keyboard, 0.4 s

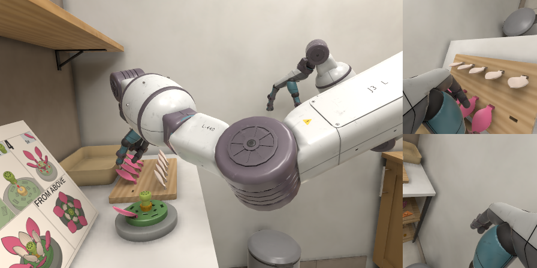R 353 129 1071, 0 100 0, -66 0 75, 119, tips 21 -14 152, 30 130 154, 6 130 155. L -241 243 764, -47 88 -8, -35 -26 -90, 33, tips 22 -21 153, 21 -95 154, 9 -54 92. Base. Camera 1151, -1 21 98, 100 2 0

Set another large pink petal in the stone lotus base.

L> a3 f32 k2 e4
